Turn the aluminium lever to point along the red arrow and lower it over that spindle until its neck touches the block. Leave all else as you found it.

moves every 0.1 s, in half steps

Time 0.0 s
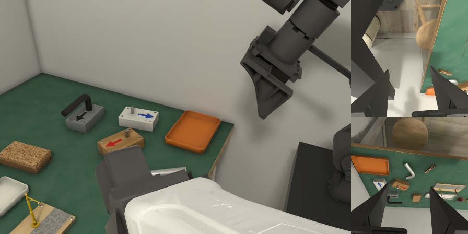C534 R547579382457589515467499406075 L507612310526585546406511533075

R500500500500500500467
R489510502501496498500
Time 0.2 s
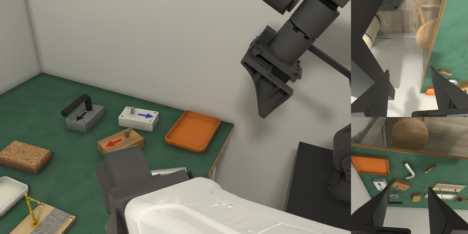C534 R547579382457589515467499406058 L507612310526585546406511533075

R474526506501492498500
R450546512502486497500
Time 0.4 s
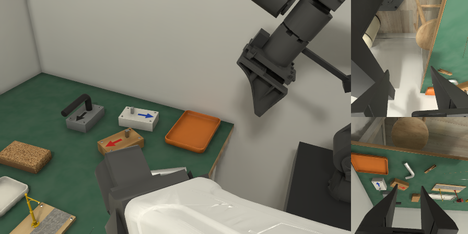C534 R544582383456589514470500405042 L507612310526585546406511533075

R430560517505482493500
R416568520505478493500
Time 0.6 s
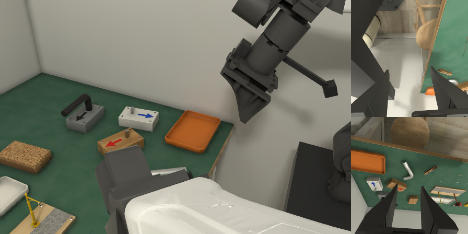C534 R536588385457590512476502403042 L507612310526585546406511533075

R410574521505476493500
R412576522505476493500
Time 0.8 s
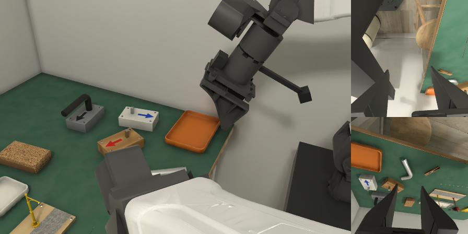C534 R528594387458590511483504401042 L507612310526585546406511533075

R410578521504476491500
R412580519504474491500
